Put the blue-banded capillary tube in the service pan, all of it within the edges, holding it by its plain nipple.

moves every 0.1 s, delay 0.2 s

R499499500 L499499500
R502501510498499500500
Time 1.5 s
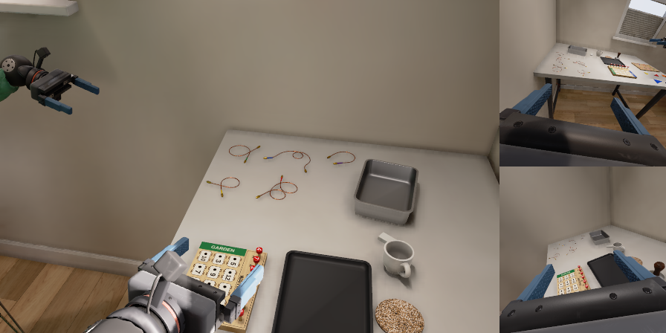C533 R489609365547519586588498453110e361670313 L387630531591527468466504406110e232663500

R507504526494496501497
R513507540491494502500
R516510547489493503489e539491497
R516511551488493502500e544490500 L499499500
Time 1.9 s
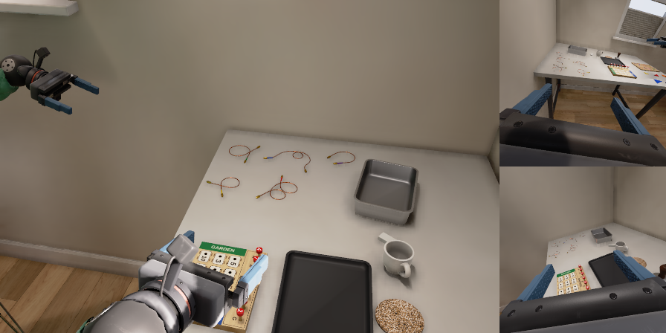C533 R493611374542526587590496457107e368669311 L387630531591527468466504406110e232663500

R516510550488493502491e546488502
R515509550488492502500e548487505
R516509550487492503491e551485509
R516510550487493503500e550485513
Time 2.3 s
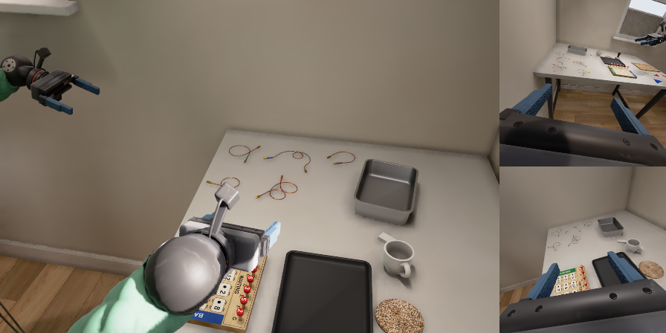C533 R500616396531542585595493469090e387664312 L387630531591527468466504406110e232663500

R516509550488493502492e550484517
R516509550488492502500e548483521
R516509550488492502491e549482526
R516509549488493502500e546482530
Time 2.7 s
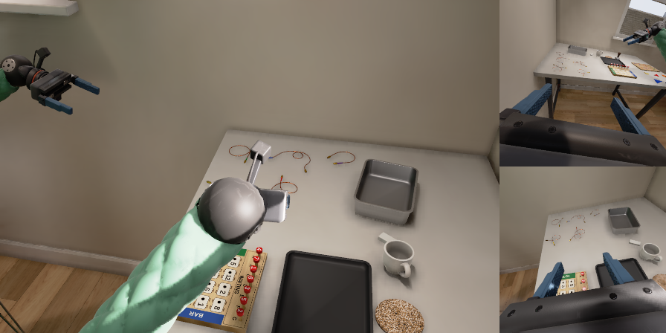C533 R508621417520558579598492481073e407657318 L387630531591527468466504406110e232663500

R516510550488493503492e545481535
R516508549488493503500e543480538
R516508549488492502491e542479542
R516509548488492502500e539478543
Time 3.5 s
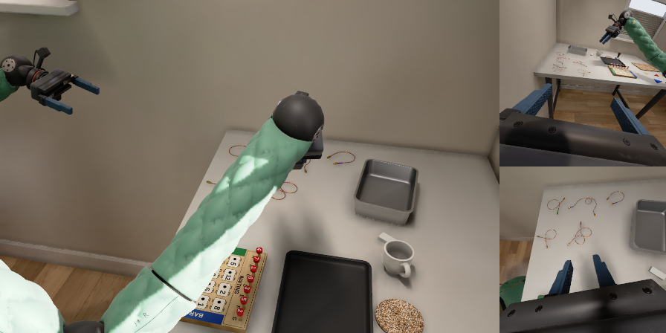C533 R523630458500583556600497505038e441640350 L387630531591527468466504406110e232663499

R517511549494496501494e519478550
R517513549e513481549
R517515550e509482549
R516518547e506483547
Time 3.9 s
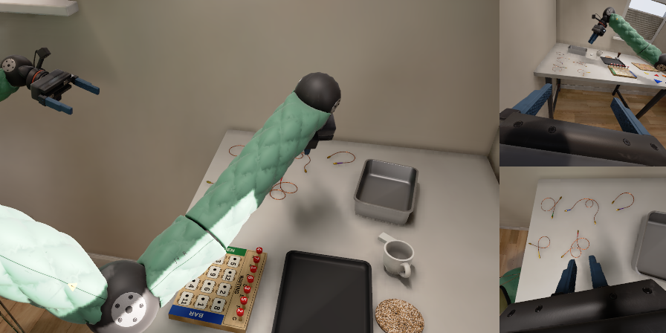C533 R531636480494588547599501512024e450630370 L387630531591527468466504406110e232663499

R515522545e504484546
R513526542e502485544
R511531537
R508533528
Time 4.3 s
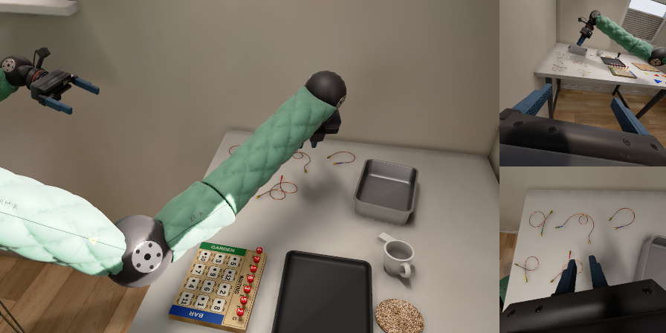C533 R537646499494588546599501512024e451624388 L387630531591527468466504406110e231663499

R504532518
R501523509
R500509502
R499500499
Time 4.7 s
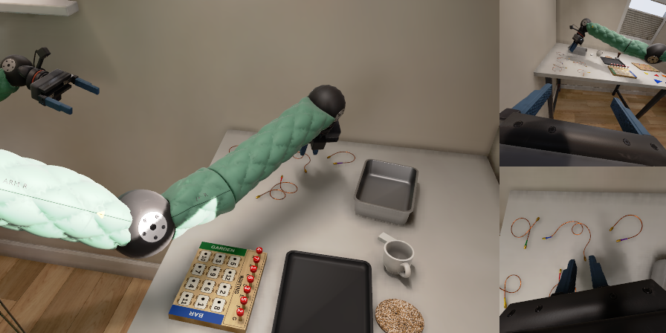C533 R540659509494588547599501512024e451621397 L387630531591527468466504406110e231663499

hold
hold
hold
hold
R499497498
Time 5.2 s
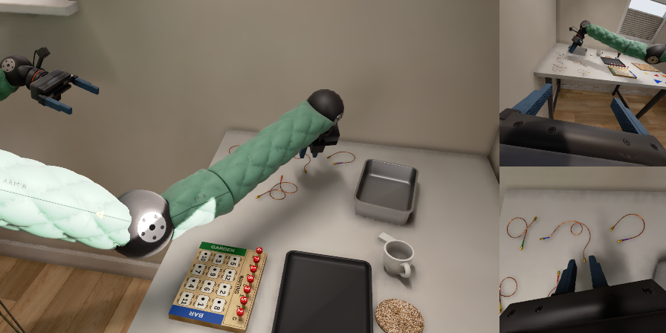C533 R540659509494588547599500511024e450622397 L387630531591527468466504406110e231663499

hold
hold
hold
R499511501
R498523503
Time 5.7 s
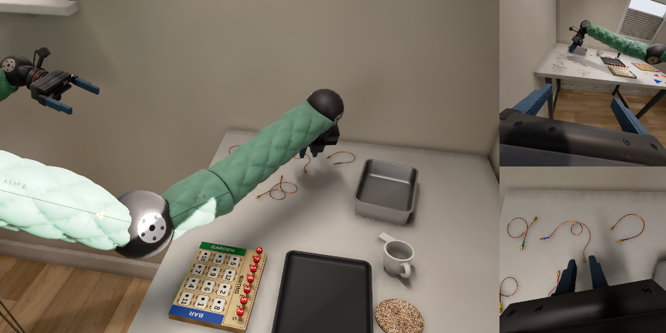C533 R540659509495588547599500511024e450622396 L387630531591527468466504406110e232663499

R498527505e494499517
R498523505
R498517503
R499509500
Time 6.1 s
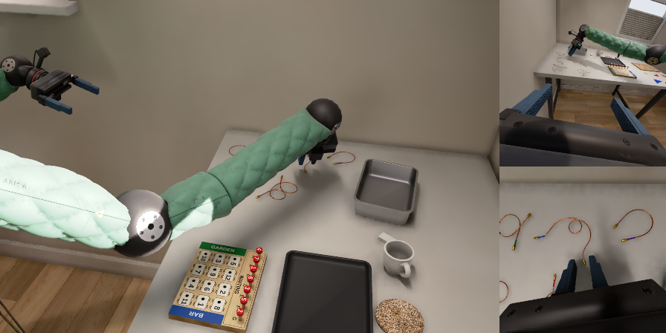C533 R539668511494588547599500511024e448623400 L387630531591527468466504406110e231663499

R499503499
hold
R499499499
R500499499500500500476
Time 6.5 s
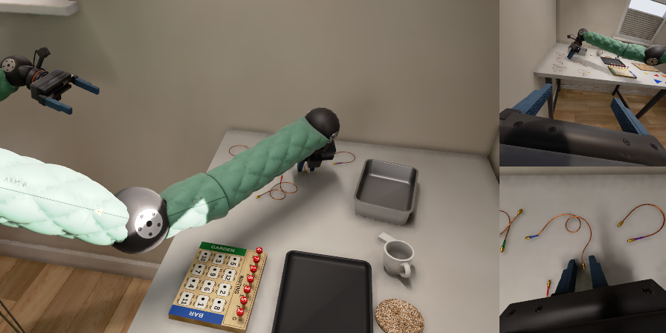C533 R539672511494588547599500511024e448623400 L387630531591527468466504406110e231663499

hold
R499498499
hold
R499497499
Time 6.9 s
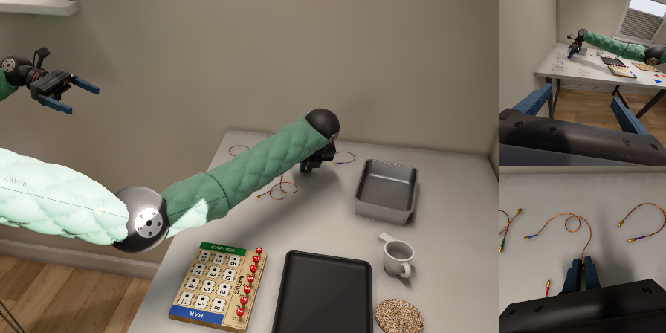C533 R539673511494588547599500511005e448623401 L387630531591527468466504406110e231663499

R500493498
R499486498
R499476499
R499468499
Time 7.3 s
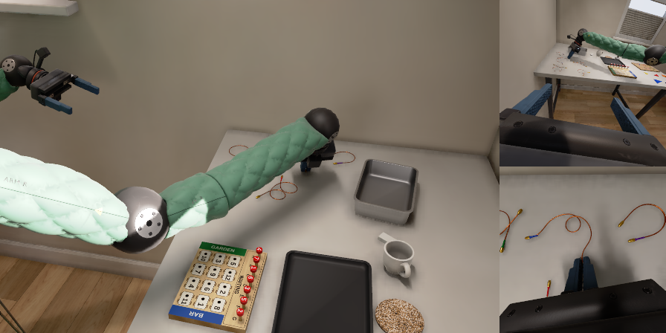C533 R539671511494588547599500511004e448623400 L387630531591527468466504406110e231663499

R500463499e507489505
R500462498e506489506
R500467499
R500475499
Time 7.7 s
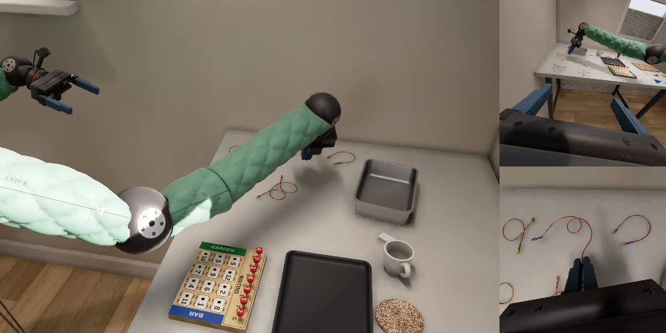C533 R539659512495588547599500511004e450621399 L387630531591527468466504406110e231663499

R499487498
hold
hold
R500498499
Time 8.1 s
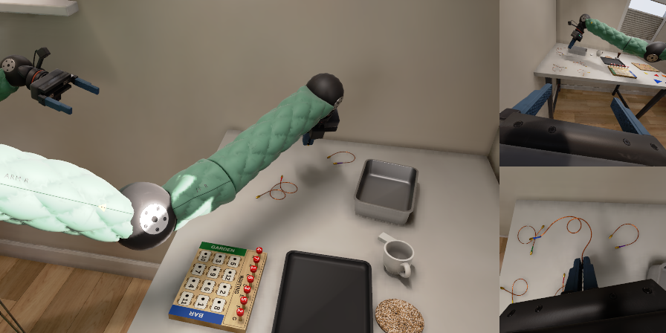C533 R539650511495588547599500511004e452619399 L387630531591527468466504406110e231663499

R501497498500501500500
R508496491500507500500
R516495483500514500500
R521494477500518500500
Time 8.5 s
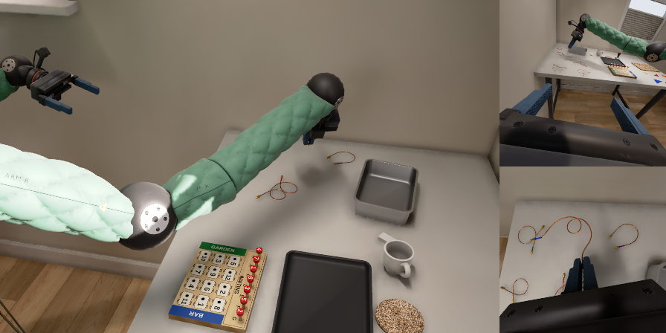C533 R540650511495588547599500510004e452619398 L387630531591527468466504406110e231663499

R522494477500519500500e501502493
R523493476500519499500e501502494
R522494477500519499500e501500495
R522494476500519500500e502498495
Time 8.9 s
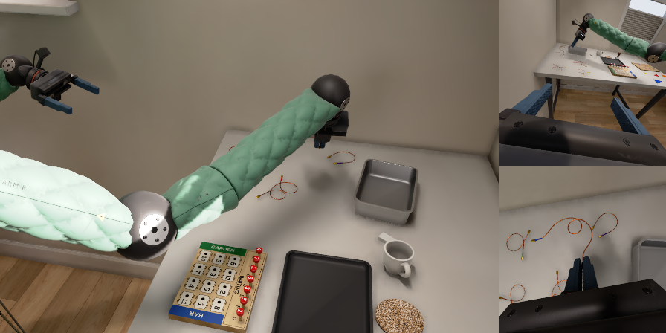C533 R549648502507588546599501484004e452622392 L387630531591527468466504406110e231663499

R522495476500519500500
R523496475500520500500
R523496475500520499500e507493491
R522497475500519499500e510490488
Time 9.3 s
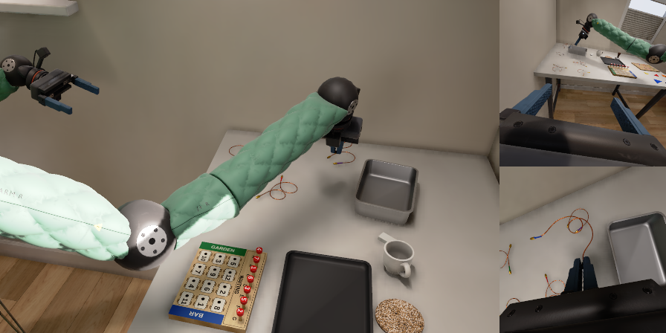C533 R558647493520588542590500457004e453622388 L387630531591527468466504406110e231663499

R523496475500519500500e513485486
R522498475500519500500e513485488
R522499475500519500500e513484489
R521503475500519500500e511485491
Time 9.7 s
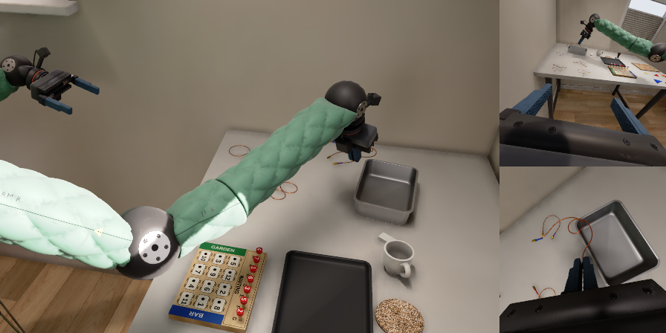C533 R568646483531588535575500434004e457618381 L387630531591527468466504406110e231663499

R520505476500518500500e510484494
R517511480501515499500e508487495
R513518483500511500500
R506524491500506500500
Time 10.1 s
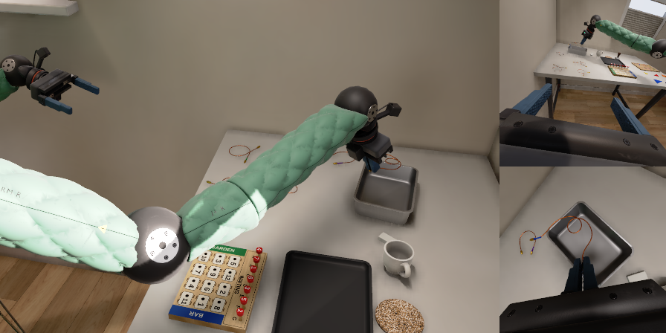C533 R577648473539588525554500416004e461613375 L387630531591527468466504406110e231663499

R502526497
R499529499
R499529499e498501509
R498526499e501496507
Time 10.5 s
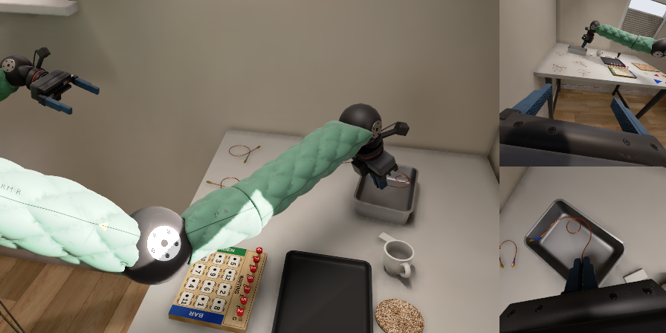C533 R580659470541588522548500412004e460614376 L387630531591527468466504406110e231663499

R499519498e501496507
R499512498
R499508499
hold
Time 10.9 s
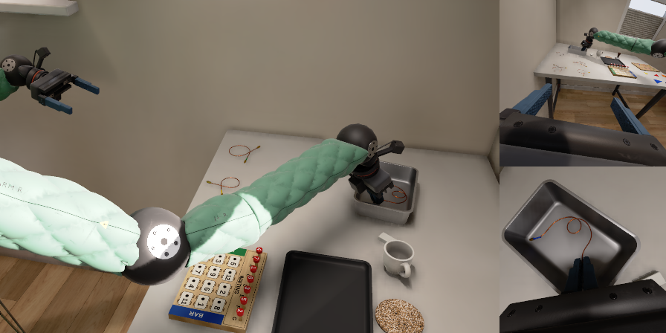C533 R580670470541588522548500412004e460615376 L387630531591527468466504406110e231663499

R499500500
hold
hold
hold
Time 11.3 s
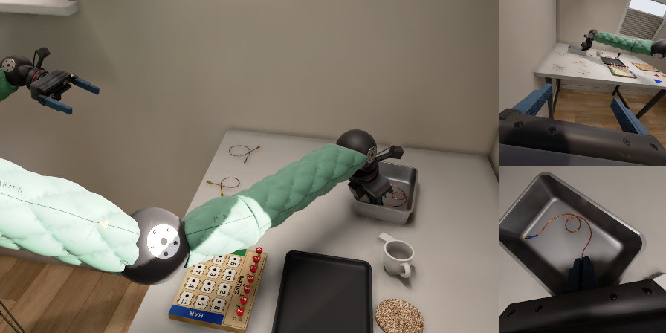C533 R580671470541588522548500412004e460615376 L387630531591527468466504406110e231663499

R499498498500500500510
hold
hold
hold
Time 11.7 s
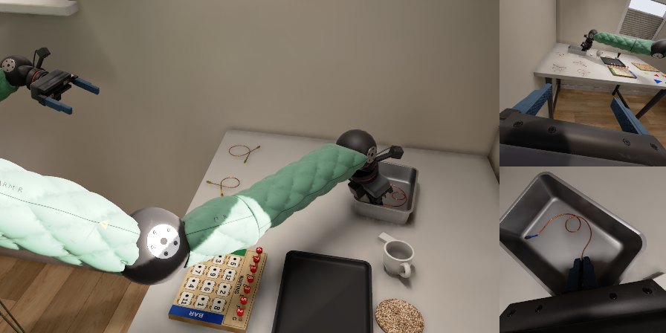C533 R580671470541588522548500412013e460615376 L387630531591527468466504406110e231663499

R499496499
R499489499
R499478499
R499462500
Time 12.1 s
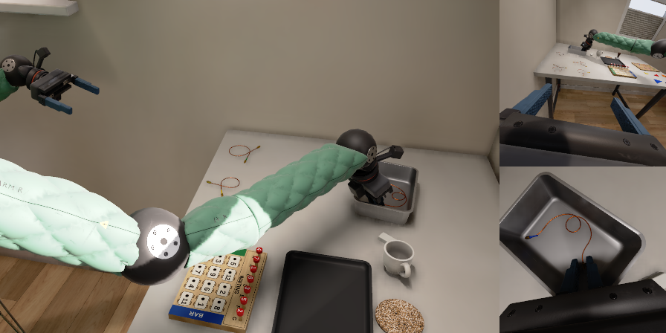C533 R580670470541588522548500412014e460615376 L387630531591527468466504406110e231663499

R497451498500500500520
R491448494
R485449490501500500540
R479454487500500500540
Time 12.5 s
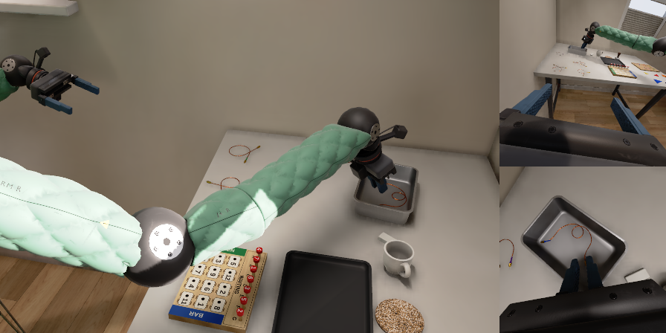C533 R578652469541588522548500412020e463611370 L387630531591527468466504406110e231663499

R479466488e500501485
R487481493
hold
hold
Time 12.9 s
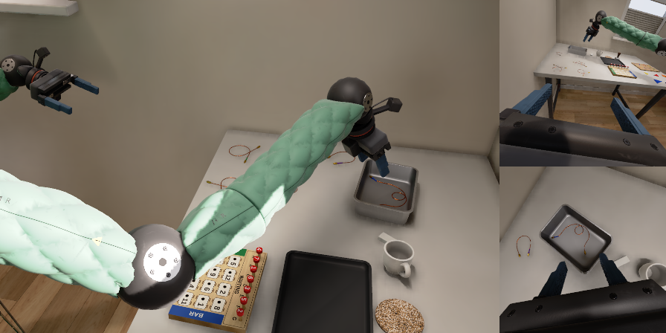C533 R571638465542588522548499412060e463611361 L387629531591527468466504406110e231663499

R499499499 L499499500
hold
hold
R499498499
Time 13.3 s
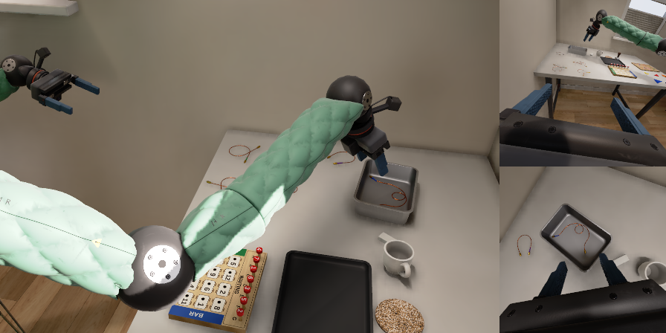C533 R571638465541588522548500412060e463611361 L387630531591527468466504406110e231663499

hold
L500499499
hold
hold
hold
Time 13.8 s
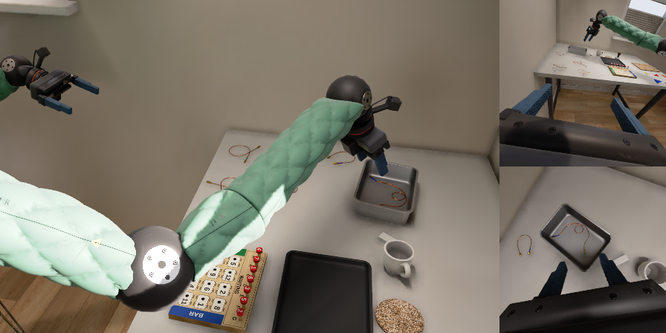C533 R571638465541588522548500412060e463611361 L387630531591527468466504406110e232663499

hold
hold
hold
hold
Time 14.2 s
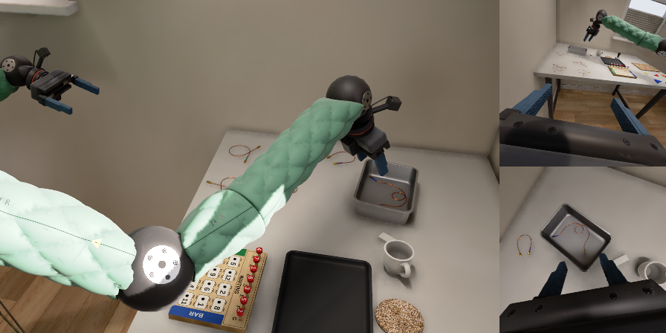C533 R571638465541588522548500412060e463611361 L387630531591527468466504406110e231663499

hold
hold
hold
hold
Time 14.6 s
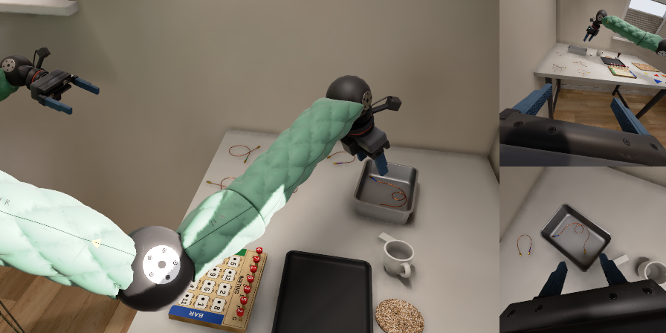C533 R571638465541588522548500412060e463611361 L387630531591527468466504406110e231663499

done
